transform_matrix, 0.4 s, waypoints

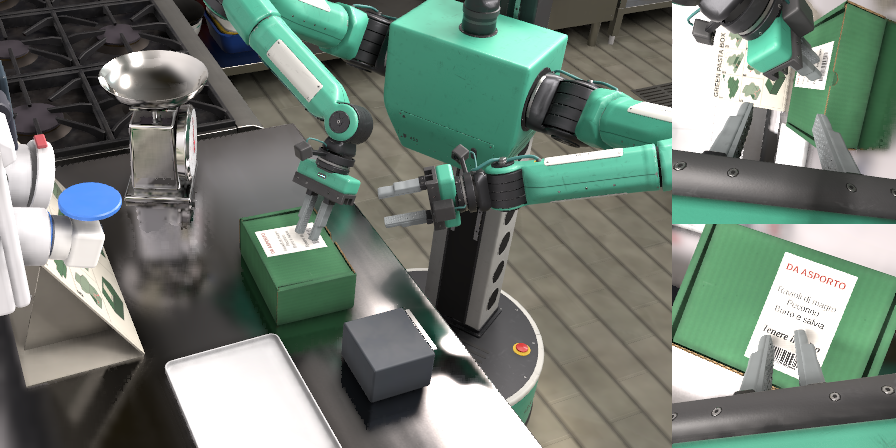R 598 -35 93, 51 -3 -86, -6 -100 0, 21. L 543 95 173, 56 -79 -26, -23 15 -96, 60. Base. Camera 1703 711 1115, -68 -42 -60, -56 83 5
right matrix: 0.859 -0.057 0.509 0.598 -0.048 -0.998 -0.032 -0.035 0.510 0.003 -0.860 0.093; gripper: 0.021
left matrix: -0.798 -0.228 0.557 0.543 -0.595 0.154 -0.789 0.095 0.094 -0.961 -0.259 0.173; gripper: 0.060
base: 0.000 0.000 0.000

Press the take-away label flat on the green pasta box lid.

right matrix: 0.864 -0.058 0.500 0.599 -0.053 -0.998 -0.025 -0.036 0.501 -0.005 -0.865 0.088
left matrix: -0.799 -0.231 0.555 0.544 -0.593 0.156 -0.790 0.094 0.096 -0.960 -0.261 0.172
base: 0.000 -0.001 0.001
